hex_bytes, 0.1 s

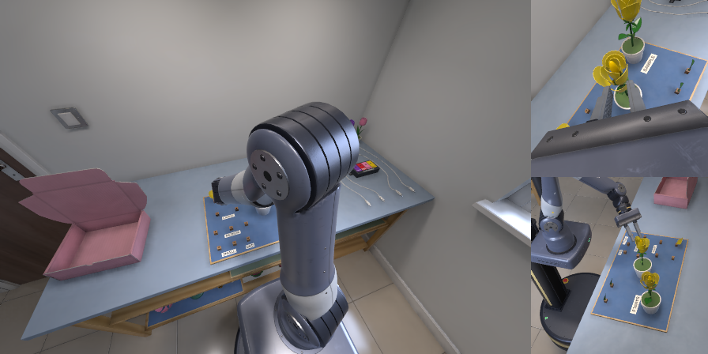R -30 517 477, 36 63 68, 89 -1 -46, 26. Base. Camera 751, 0 70 71, 100 0 0

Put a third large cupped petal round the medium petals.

8017FE81C800800800C84800800800
